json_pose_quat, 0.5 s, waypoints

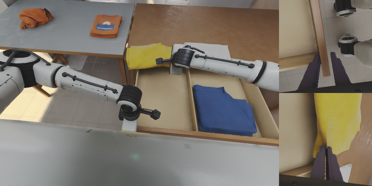R 643 -121 172, 67 0 -74, 74 1 67, 4. L 266 51 107, -10 1 -100, -100 0 10, 27. Base. Head 6 60. Camera 136 6 671, 50 5 -87, 10 -100 0
{"right": {"position": [0.643, -0.121, 0.172], "rotation": [0.254, 0.657, 0.663, 0.254], "gripper": 0.004}, "left": {"position": [0.266, 0.051, 0.107], "rotation": [0.033, 0.705, -0.707, -0.037], "gripper": 0.027}, "base": [0.000, 0.000, 0.000], "head": [0.098, 1.050]}

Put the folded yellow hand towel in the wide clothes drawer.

{"right": {"rotation": [0.255, 0.656, 0.663, 0.255], "gripper": 0.000}, "left": {"position": [0.265, 0.051, 0.107], "rotation": [0.034, 0.707, -0.705, -0.035], "gripper": 0.026}}
